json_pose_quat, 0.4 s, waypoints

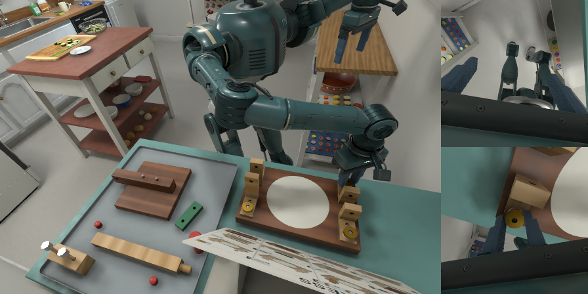R 542 -97 77, 2 2 -100, -38 -92 -3, 29. L 313 163 287, 0 0 -100, 0 -100 0, 110. Base. Camera 663 -563 613, -61 36 -70, 59 80 -10
{"right": {"position": [0.542, -0.097, 0.077], "rotation": [0.012, -0.981, 0.195, -0.006], "gripper": 0.029}, "left": {"position": [0.313, 0.163, 0.287], "rotation": [0.000, 1.000, 0.001, 0.000], "gripper": 0.110}, "base": [0.000, 0.000, 0.000]}

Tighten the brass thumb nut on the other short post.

{"right": {"rotation": [0.011, -0.957, 0.289, -0.006], "gripper": 0.021}, "left": {"position": [0.313, 0.163, 0.286]}}
